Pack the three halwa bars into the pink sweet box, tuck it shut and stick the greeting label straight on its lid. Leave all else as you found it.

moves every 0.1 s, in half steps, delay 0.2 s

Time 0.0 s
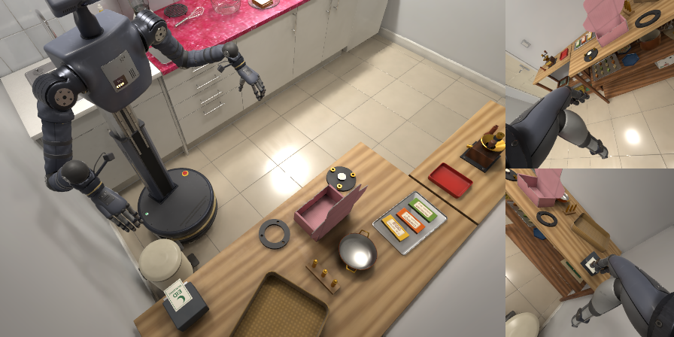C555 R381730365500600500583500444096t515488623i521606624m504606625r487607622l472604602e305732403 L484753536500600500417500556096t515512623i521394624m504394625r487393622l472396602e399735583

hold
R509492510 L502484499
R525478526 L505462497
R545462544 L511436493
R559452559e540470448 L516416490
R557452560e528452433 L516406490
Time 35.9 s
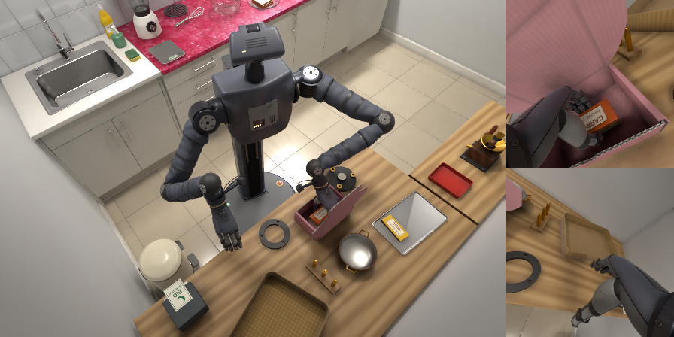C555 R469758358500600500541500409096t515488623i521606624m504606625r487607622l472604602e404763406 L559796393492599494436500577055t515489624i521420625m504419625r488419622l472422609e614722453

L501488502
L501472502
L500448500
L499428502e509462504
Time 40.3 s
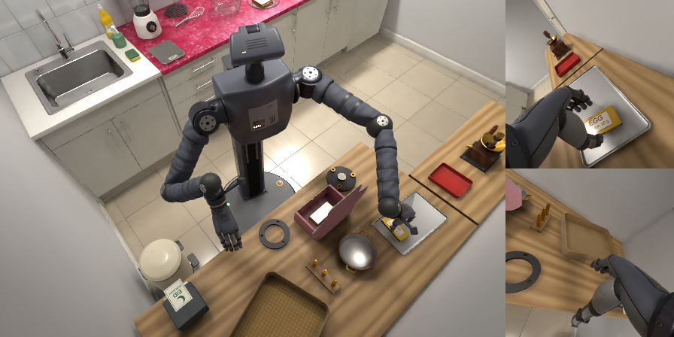C555 R469758358500600500541500409096t515488623i521606624m504606625r487607622l472604602e404763406 L634791376505599491413500451061t515491624i521415625m504415625r488414622l472412609e609719445

L498530501
L500522500
L500518500
hold
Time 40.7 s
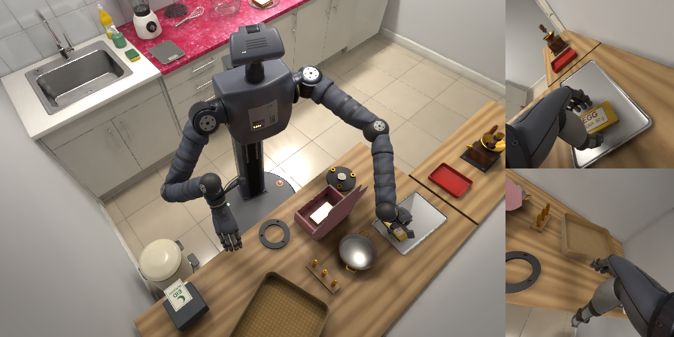C555 R469758358500600500541500409096t515488623i521606624m504606625r487607622l472604602e404763406 L634798376505599491413500450061t515491624i521415625m504415625r488414622l472412609e607723444

hold
L500500500
hold
Lt500495500i500505500m500504500r500504500l500504500
Lt500494500m500505500r500505500l500505500
Li500505500m500505500r500505500l500504500
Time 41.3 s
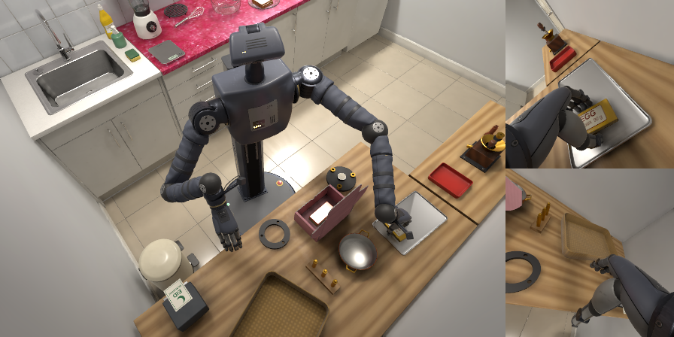C555 R469758358500600500541500409096t515488623i521606624m504606625r487607622l472604602e404763406 L634799376505599491413500450060t515490624i521416625m504415625r488415622l472414609e606725444

Lt500496500i500505500m500505500r500505500l500504500
Lt500496500i500505500m500505500r500505500l500504500
Li500505500m500505500r500505500l500504500
Lt500501500i500499500m500505500r500505500l500504500
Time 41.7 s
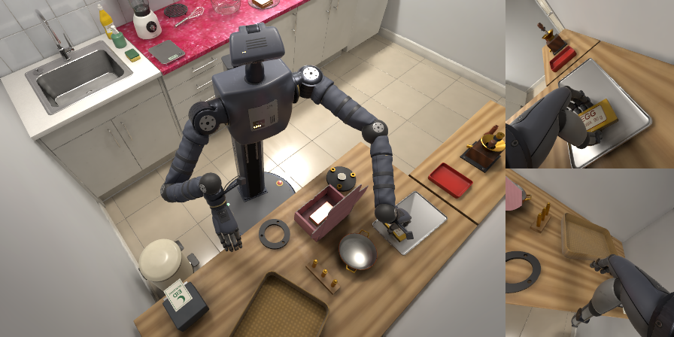C555 R469758358500600500541500409096t515488623i521606624m504606625r487607622l472604602e404763406 L634799376505599491413500450049t515485624i521422625m504421625r488421622l472419609e606725444

Lt500497500i499501500m500499500r500501500l500505500
Lt500491499i499503500m500499500r500501500
Lt500486498i500506499m500500499
L500498500m500502499
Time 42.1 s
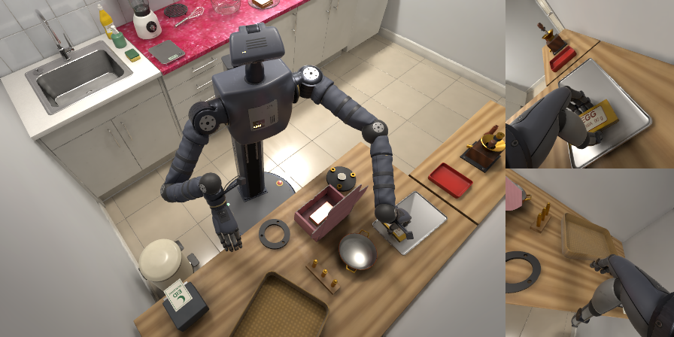C555 R469758358500600500541500409096t515488623i521606624m504606625r487607622l472604602e404763406 L634799376505599491413500450048t516486625i521423625m504423625r488424622l472425609e606725444

L500490500i500507499m500505499r500502499l500502500
L500476500e505480503
L501448502m500504500e513466503
L499422502501502502500
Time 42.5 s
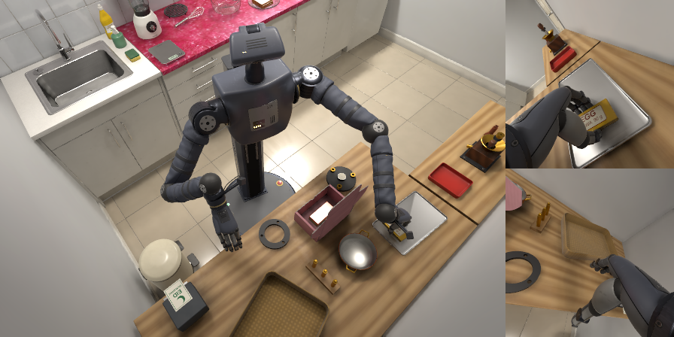C555 R469758358500600500541500409096t515488623i521606624m504606625r487607622l472604602e404763406 L634798376505599491413500450045t516483624i521424625m504424625r487424622l472427609e606724444

L489402505501506502500
L479392507500514500500
L466394513500522500500e531442533
L453400518500530500500e532444537
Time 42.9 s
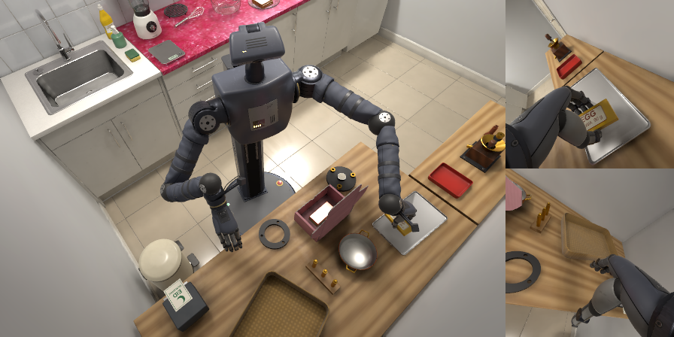C555 R469758358500600500541500409096t515488623i521606624m504606625r487607622l472604602e404763406 L632781377504599491412500453044t516483624i521424625m504424625r487424621l472428609e610716447

L445406520502536499500e528450542
L442406521502540499500e523452540
L442408521501540502500e517452535
L442408521501538502500
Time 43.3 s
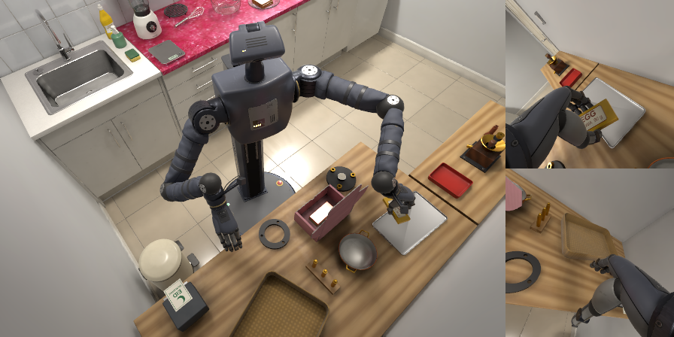C555 R469758358500600500541500409096t515488623i521606624m504606625r487607622l472604602e404762407 L622760380503599490403500475044t516483624i521424625m504424625r487424621l472428609e617704455

L442408521500538500500t499489498
L438410524500540500500
L433418528501540502500
L428430533502540501500e505464526
